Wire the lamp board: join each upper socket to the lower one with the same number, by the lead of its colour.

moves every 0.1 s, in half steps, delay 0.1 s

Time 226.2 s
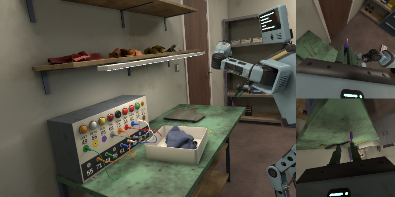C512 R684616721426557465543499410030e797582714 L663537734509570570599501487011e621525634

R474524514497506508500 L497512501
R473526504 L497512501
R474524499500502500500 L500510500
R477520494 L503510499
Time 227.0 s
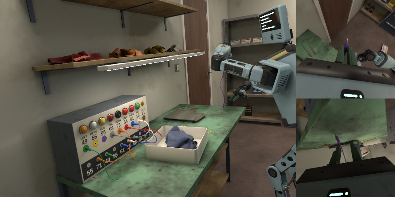C512 R675623722422553468538500408030e789589711 L663542734509570570599501487011e620528633

R498502499
hold
hold
hold
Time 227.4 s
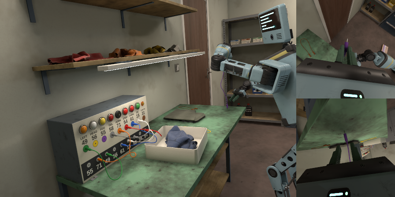C512 R675624722422553468538500408030e789589711 L663542734509570570599501487011e620528633

hold
hold
R502500501 L500500500
hold
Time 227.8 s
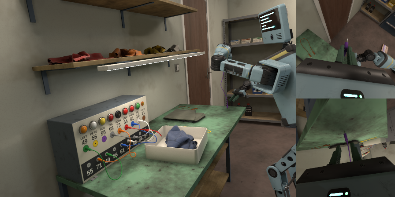C512 R675624722422553468538500408030e789589711 L663542734509570570599501487011e620528633

R502500501
hold
hold
hold
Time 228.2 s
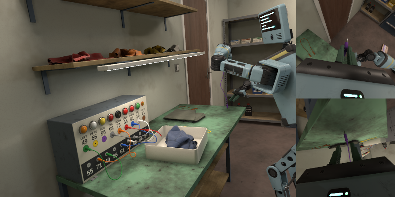C512 R675624722422553468538500408030e789589711 L663542734509570570599501487011e620528633

R487510494502500497504
R475522488503500495500
R464534485506500492500e461494500
R462540484506500487500
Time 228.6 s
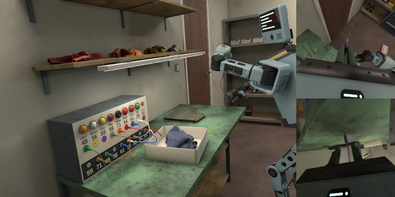C512 R671628720424557469538500408034e784589711 L663542734509570570599501487011e620528633

R464534485507500490500
R470526487504500493500
R478516490
R486504493501500498500
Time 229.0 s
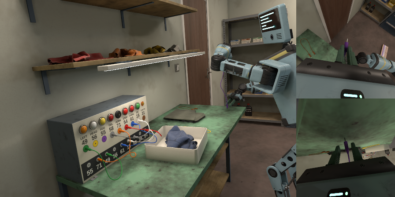C512 R664634718427562471538501408034e777589710 L663542734509570570599501487011e620528633

hold
hold
hold
R499500502500500500466
hold
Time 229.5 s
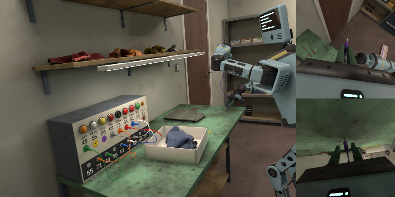C512 R663634717428562471538501408033e775588710 L663542734509570570599501487011e620528633

hold
hold
hold
hold
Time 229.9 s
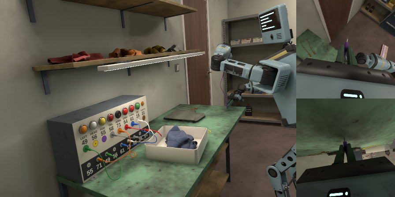C512 R663634717428562471539501408011e775588710 L663542734509570570599501487011e620528633

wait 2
R500484500
R500464500
R500436500
R504416498501498498500
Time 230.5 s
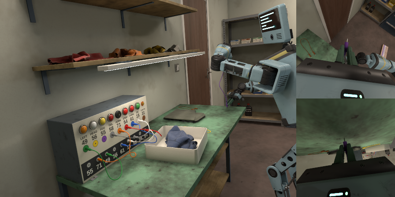C512 R663629718428563471538502408011e776585712 L663542734509570570599501487011e620528633

R514404493504492491500
R529406486508486481500e504420527
R548418475517474468500
R571434471526464457500
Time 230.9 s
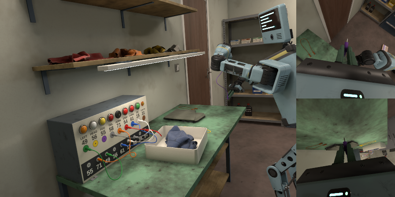C512 R666611716433568469543502410011e777574716 L663542734509570570599501487011e620528633

R582458471534456450500
R588478477539454449500
R587486486545452451500
R585486495549452456500 L499502497
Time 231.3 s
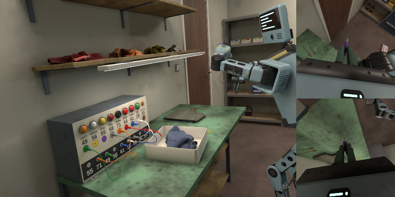C512 R685600710474594477571502430011e775553718 L663542734509570570599501487011e620528633

R579480501553452461500e493426496 L501512488498500499500
R572474505555452465500e497428493 L504526473497498501500
R564466509559452470500 L506548451494498501500
R554462510560454475500 L509566429490496500500e464514461
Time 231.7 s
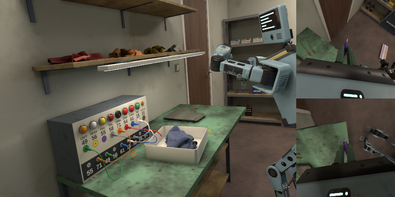C512 R699596710501600506589502455011e774541717 L663545732509571570599500487011e618529632

R544460510557458483500 L509582415488496499500e462520460
R533460508551462489500 L511588409488496499500e461522457
R521470505536472493500 L512592407487496501500e466526458
R511482502522482496500 L512590407487496501500
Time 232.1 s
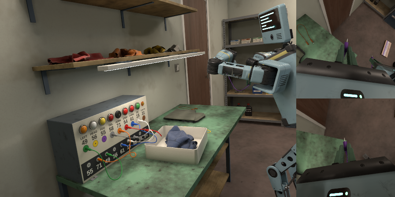C512 R710587712505586551599501489011e776528715 L665564712506577564600500491011e608535621

R503490502 L512584411487496501500
R500498500503498499500 L511578420490496500500
R500500500 L507556440493496500500
L504536462494498501500
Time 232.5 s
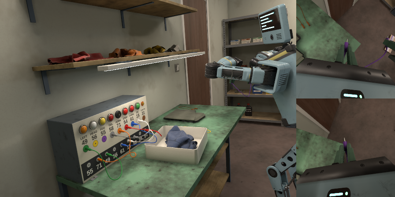C512 R711585712503582557600500495011e776527715 L668582694504581558600500494011e604541615

L504516483
hold
hold
hold
